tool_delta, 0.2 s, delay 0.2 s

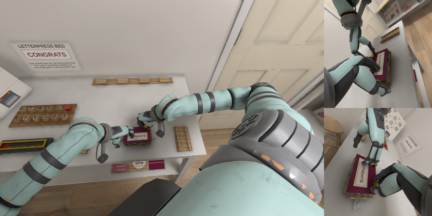R -45 550 322, 0 100 -1, -90 1 43, 10, tips 13 29 104, 18 52 105, 3 52 106. L -125 553 258, 1 100 2, -72 2 -69, 53, tips 13 -7 104, 18 -72 105, 4 -72 105. Base. Head -40 49. Camera 1416, 4 79 62, 100 -5 0

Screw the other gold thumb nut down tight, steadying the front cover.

R498499501500499444505t500497500i501502500m499503500 L500501508497501500503t500500500i500500501m500494502 B500500500 E500500
